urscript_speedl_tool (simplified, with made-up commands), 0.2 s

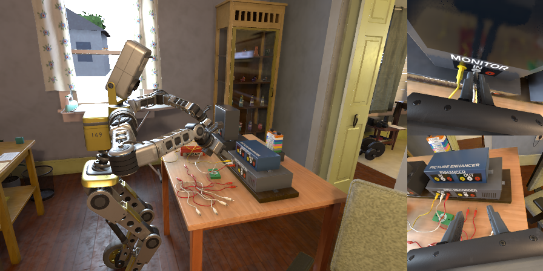R 100 409 986, 63 64 44, 57 0 -82, 47. L 87 461 1509, 67 71 21, 29 0 -96, 9. Base. Camera 1409, 1 31 95, 100 -2 0

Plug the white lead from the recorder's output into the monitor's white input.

right: speedl(in_tool([0.000, 0.000, 0.000, 0.00, 0.00, 0.00]), a=5)
right: rq_move(146)
left: speedl(in_tool([0.016, 0.000, 0.015, 0.00, 0.00, 0.00]), a=5)
left: rq_move(255)
set_base([0.000, 0.000, 0.00])
